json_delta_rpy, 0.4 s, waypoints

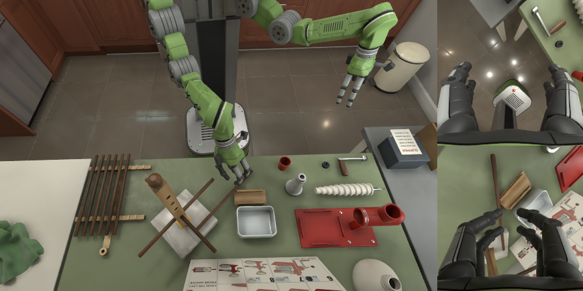R 662 12 138, 34 17 -93, 67 65 36, 22, tips 19 -19 146, 18 19 146, -18 20 147, -18 -20 147. L 401 490 210, 15 13 -98, 71 -71 2, 126, tips 18 74 147, 18 -74 147, -18 -74 147, -18 74 147. Base. Camera 953 -60 854, -50 4 -86, 11 99 -2

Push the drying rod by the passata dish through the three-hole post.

{"right": {"position": {"x": -4.1, "y": 5.4, "z": -111.7}, "rotation": {"roll": -2.7, "pitch": -0.5, "yaw": 0.1}, "thumb": {"thumb_x": 0.0, "thumb_y": -0.1, "thumb_z": 0.0}, "index": {"index_x": 0.0, "index_y": 0.3, "index_z": 0.0}, "middle": {"middle_x": 0.0, "middle_y": -1.0, "middle_z": 0.0}, "ring": {"ring_x": 0.0, "ring_y": 0.3, "ring_z": -0.2}}, "left": {"position": {"x": 0.5, "y": -0.8, "z": 0.2}}, "base": {"forward": 0.1, "left": -0.1, "turn_left": 0.0}}
